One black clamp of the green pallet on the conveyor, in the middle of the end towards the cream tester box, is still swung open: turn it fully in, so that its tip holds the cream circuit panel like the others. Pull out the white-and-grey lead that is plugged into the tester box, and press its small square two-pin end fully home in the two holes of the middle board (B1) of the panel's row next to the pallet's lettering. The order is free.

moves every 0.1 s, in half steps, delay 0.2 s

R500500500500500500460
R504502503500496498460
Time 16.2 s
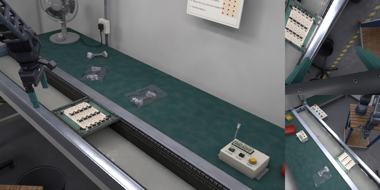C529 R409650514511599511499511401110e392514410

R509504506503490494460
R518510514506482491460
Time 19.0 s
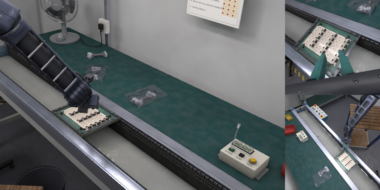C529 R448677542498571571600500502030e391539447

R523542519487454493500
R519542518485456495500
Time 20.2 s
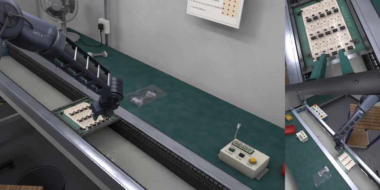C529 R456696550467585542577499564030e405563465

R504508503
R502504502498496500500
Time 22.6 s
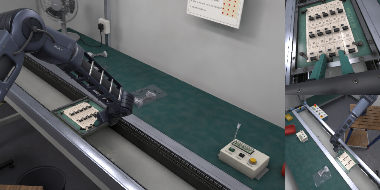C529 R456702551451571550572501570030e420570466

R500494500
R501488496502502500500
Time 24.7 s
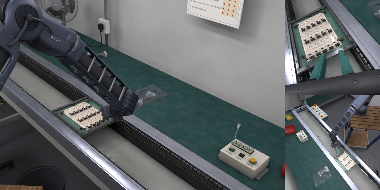C529 R470688547471569566592500540030e418555456

R611474472498576500500e485474483
R615482473498576500500e487486492
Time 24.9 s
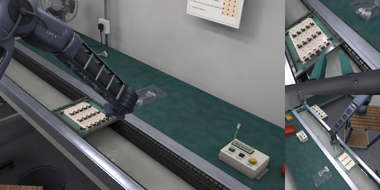C529 R478685544485570570598500521030e416552453

R617488473500576500500e490496500
R619492474500576500500e491504506
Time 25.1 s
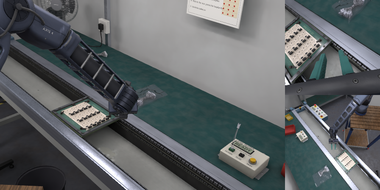C529 R486683542499571571600500502030e416550452

R619494474500576498500
R621496474498576498500
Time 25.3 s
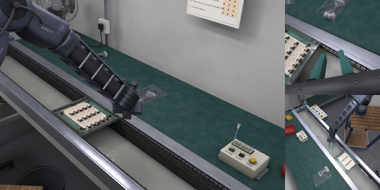C529 R495682541512571570598500483030e415550452

R621494472498576498500
R619494472500576500500
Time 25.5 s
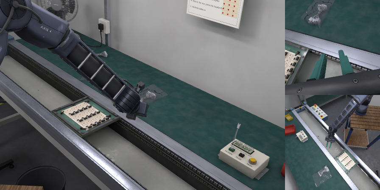C529 R503681539525571566593501464030e414551453

R617494471500576500500
R619494474500576500500
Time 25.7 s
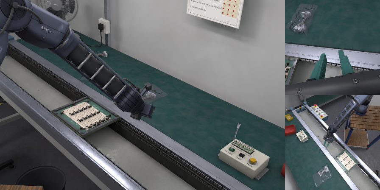C529 R512681537538571560585500447030e415552454

R619494472500576498500
R619496472498576498500
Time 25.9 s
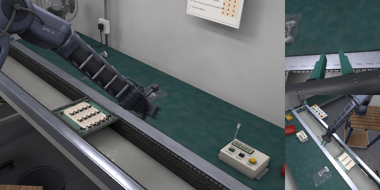C529 R521681534548571551573501431030e416554455

R617494473500576498500
R619494474500576498500
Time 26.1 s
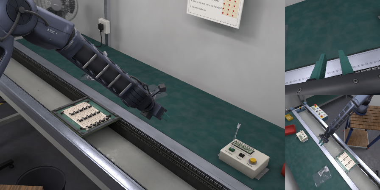C529 R530680532557571541558500418030e419557456

R617496471500576500500
R616496469500576500500
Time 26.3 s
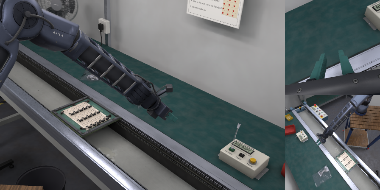C529 R539680530564571529541500409030e423560457

R613498464500576500500
R609500460498574500500
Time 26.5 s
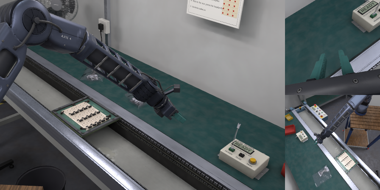C529 R548680528569571516523500403030e429565458

R604502454498574500500
R601508450500574500500
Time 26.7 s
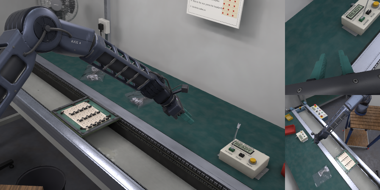C529 R556679526571571502503500400030e435571459

R596512443500576500500
R591516438500574498500
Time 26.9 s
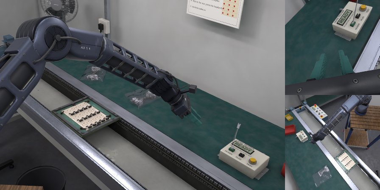C529 R564679522570571488484500401030e441578461

R584518434500572500500
R573520436500566500500
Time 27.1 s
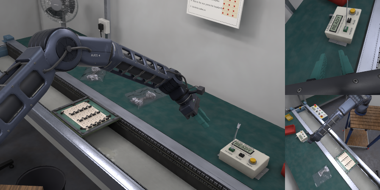C529 R572680518566571475465500406030e447587461

R560518440500558500500
R543516453498544500500
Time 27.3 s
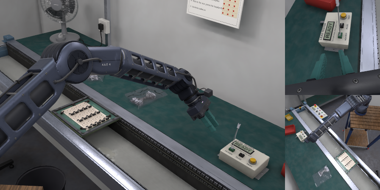C529 R578682513560571464448500414030e454596461

R531512465498532500500
R518508479
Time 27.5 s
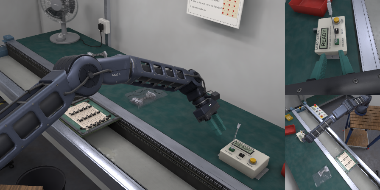C529 R583683509554571455436500423030e460605459

hold
hold
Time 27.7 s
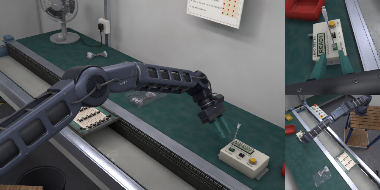C529 R585684507550571450430500429030e463610458

hold
hold
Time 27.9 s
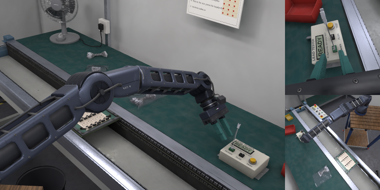C529 R586684506549571449428499430030e464611458

R508508489500500500490
R515514476
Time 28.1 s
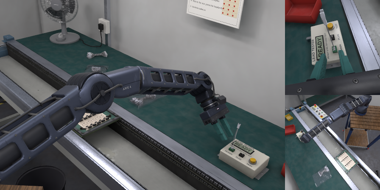C529 R586684505549571449428499431030e464611458

R523524464
R526526460
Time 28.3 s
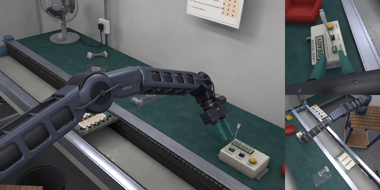C529 R586685504549571449428499431030e465611458

R525526466
R519524473
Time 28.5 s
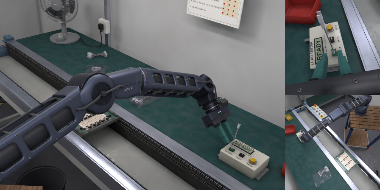C529 R588687502549571449428499431020e465611457

R514516482
hold
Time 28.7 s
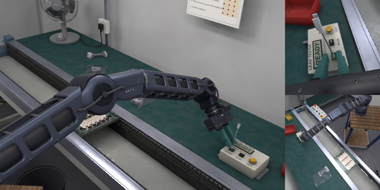C529 R590689499549571449428499431020e467611456

hold
hold
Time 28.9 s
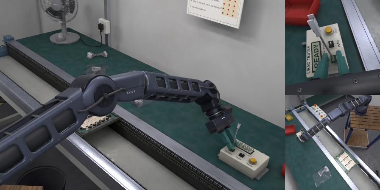C529 R591690498549571449428499431020e467611456

hold
R498500502
R497500504
hold
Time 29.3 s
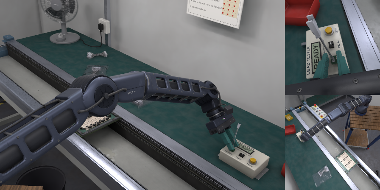C529 R591690498549571449428499431020e467612456

hold
hold
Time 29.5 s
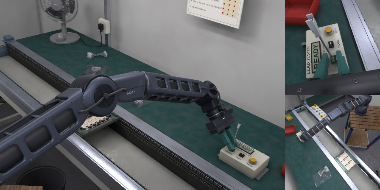C529 R591690498549571449428499431020e467612456

hold
R500500500500500498480
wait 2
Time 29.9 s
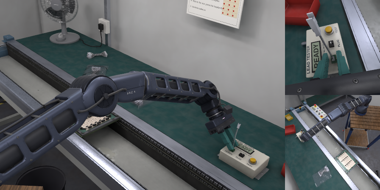C529 R591690498549571449428499431020e467612456

hold
hold
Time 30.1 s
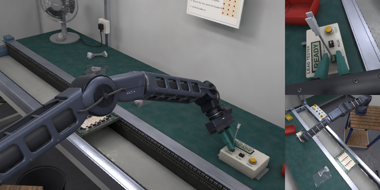C529 R591690498549570449428500431004e467611456

hold
R500496500
R500494500
R500488500
R500482500
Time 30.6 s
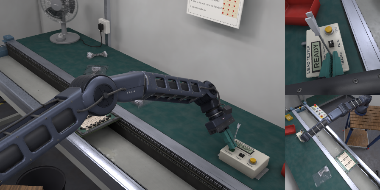C529 R591690498549571449428500431004e467611456

R500476500
R500466500
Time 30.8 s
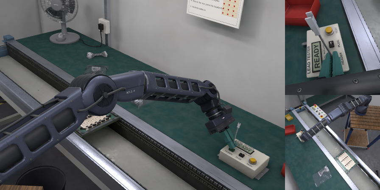C529 R591689498549570449428500431004e466611456

R500468500e494486501
R500476500e496490501
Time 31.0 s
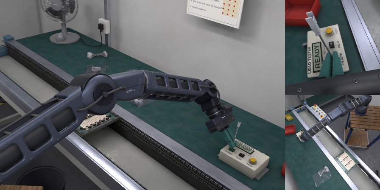C529 R591688498549570449428500431004e466610456

Re496498501
hold
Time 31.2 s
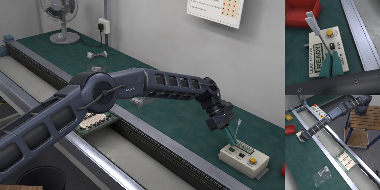C529 R591685498549570449428500431004e466608456

hold
hold
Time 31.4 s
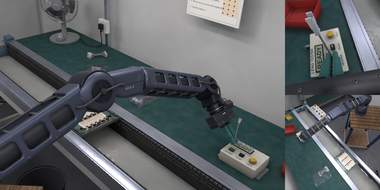C529 R591684498549570449428500431004e466608456

R484494507
R466488518
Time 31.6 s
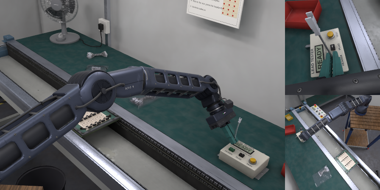C529 R591684498549570449428500431004e466608456

R436484535
R411484550
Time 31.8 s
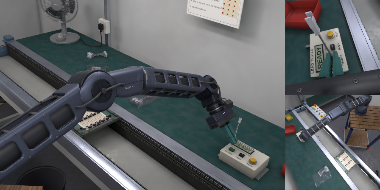C529 R589684499549570449428500431004e465607457

R389488562
R377496568
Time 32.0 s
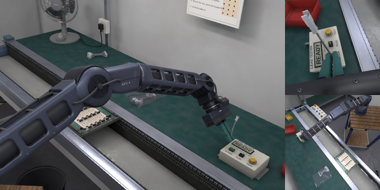C529 R584683502549570449428500431004e461604459

R368502573
R366506574
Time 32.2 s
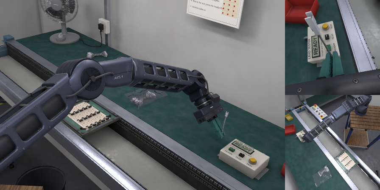C529 R575682507550570449428500430004e455600462

R364508574e415476543
R366506574e415480541
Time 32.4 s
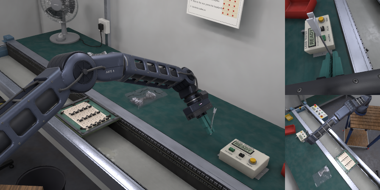C529 R565682513550570449428500430004e448597465

R366508574e417486539
R366508574e420488536
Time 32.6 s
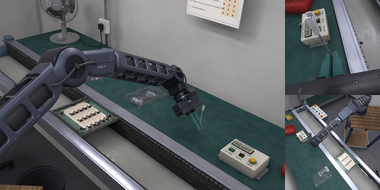C529 R555683518550570449428500430004e442595468

R364508574e423492532
R364506574e425494531
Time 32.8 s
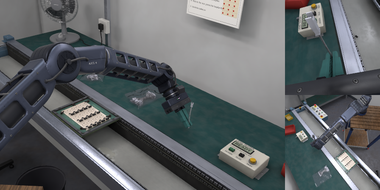C529 R545684524549570449428500431004e436594471

R364506576e425498529
R364508574e427504529
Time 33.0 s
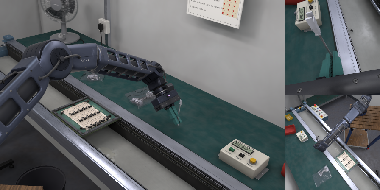C529 R535684529550570449428500431004e430593473

R366508574e430508527
R366508574e432512528
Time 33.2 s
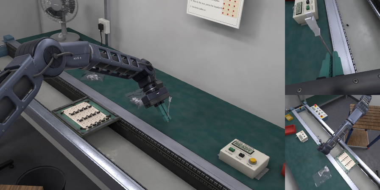C529 R525685535549570449428500431004e424593475

R366508574e432516526
R366508574e434520526
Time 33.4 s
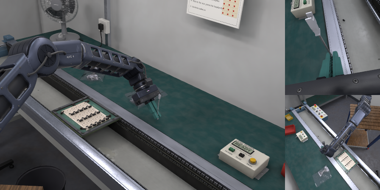C529 R515685540549570449428500431004e419594477

R366508574e436524525
R366508574e438528525
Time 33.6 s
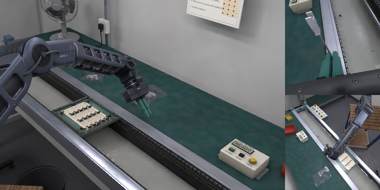C529 R505686546549570449428500431004e414595479

R364508574e441534523
R364508576e443538524
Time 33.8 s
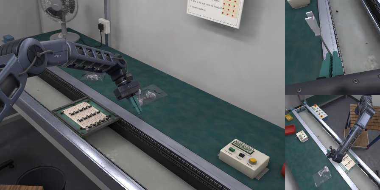C529 R495686551549570449428500431004e409597481

R364508576e443544524
R366510574
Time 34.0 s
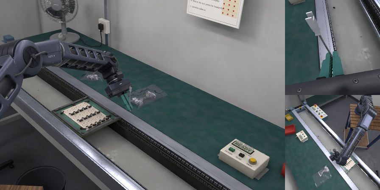C529 R485687557549570449428500431004e405599482

R368516573
R373520570
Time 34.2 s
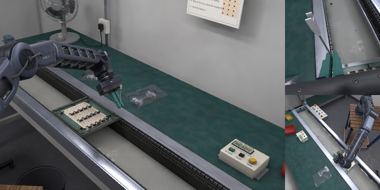C529 R475688563549570449428500431004e401603484

R378532567
R387538562
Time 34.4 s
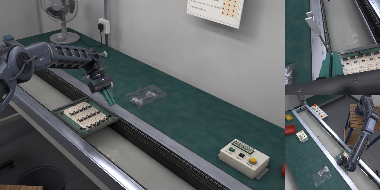C529 R465689568549570449428500431004e397607486

R398544556
R414546547
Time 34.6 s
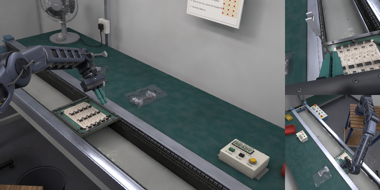C529 R456691573549570449428500431004e394614487

R434540534
R453532524
